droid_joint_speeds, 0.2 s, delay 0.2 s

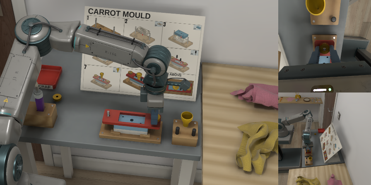R joints -9 68 -88 105 70 81 166, 426 -338 78, 0 -2 -100, -98 -18 0, 27. Torso joints 445. Base. Camera -459 -434 982, 73 12 -67, 19 -98 3

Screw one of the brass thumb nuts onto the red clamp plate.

[0.02, -0.01, 0.02, 0.01, 0.03, 0.01, -0.01, 0.64, 0.001, 0.000, 0.000, 0.01]
